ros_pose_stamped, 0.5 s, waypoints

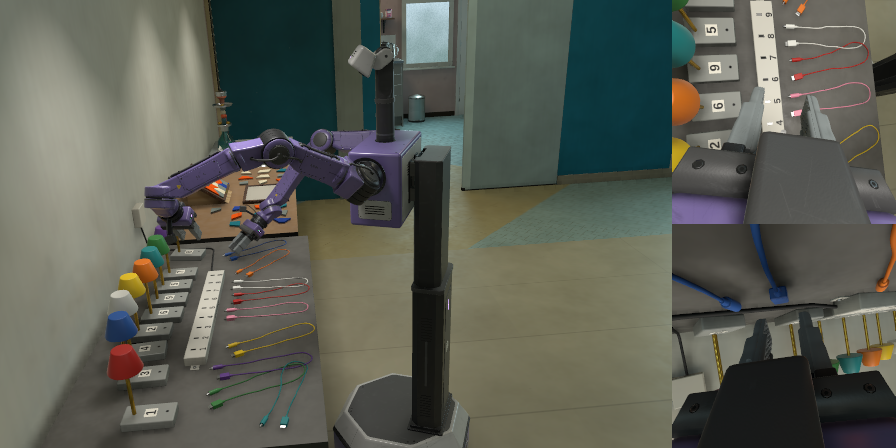R 652 11 865, 47 67 -57, -82 58 0, 31. L 531 468 1117, 6 -64 -77, -99 -16 5, 40. Base. Camera -428 1864 1757, 31 -88 -36, -95 -32 -4
right_pose: {position: {x: 0.6517, y: 0.0109, z: 0.8652}, orientation: {x: -0.407, y: 0.788, z: 0.211, w: 0.410}}
right_gripper: {position: 0.0308}
left_pose: {position: {x: 0.5307, y: 0.4684, z: 1.1168}, orientation: {x: 0.720, y: -0.604, z: 0.243, w: 0.239}}
left_gripper: {position: 0.0402}
base: {forward: 0.0000, left: 0.0000, turn_left: 0.000}

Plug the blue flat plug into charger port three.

right_pose: {position: {x: 0.6530, y: 0.0121, z: 0.8385}, orientation: {x: -0.405, y: 0.788, z: 0.214, w: 0.412}}
left_pose: {position: {x: 0.5310, y: 0.4686, z: 1.1166}, orientation: {x: 0.720, y: -0.604, z: 0.243, w: 0.239}}
base: {forward: 0.0001, left: 0.0000, turn_left: 0.000}
